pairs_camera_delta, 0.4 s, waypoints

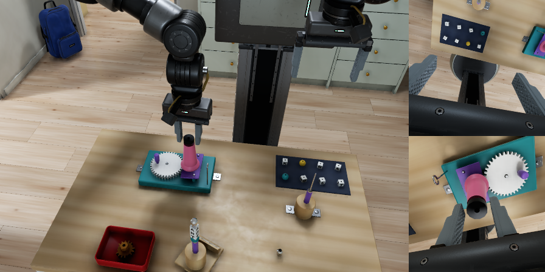R -40 5 897, 0 72 69, -98 -15 15, 37. L 250 -132 729, 0 72 70, -99 -8 9, 110. Base. Camera 1554, 0 -72 -70

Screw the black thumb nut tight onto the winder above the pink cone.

R: position x=+0 y=+0 z=+0 rotation rx=-0.2 ry=-38.1 rz=-37.0 | L: position x=+0 y=+0 z=+0 | base forward=+0 left=+0 turn_left=+0.0
